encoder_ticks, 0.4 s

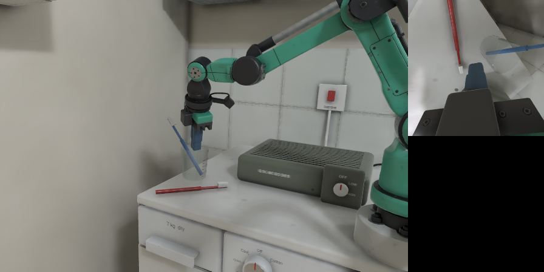R joints -5 31 119 -18 79 -49, 414 -21 111, 21 -29 -93, 78 -52 34, 0. Camera 54 575 287, 48 -85 -22, -87 -50 3
1995,2402,3402,1842,2950,1494,0

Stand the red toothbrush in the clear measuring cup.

2012,2400,3423,1884,2934,1490,28
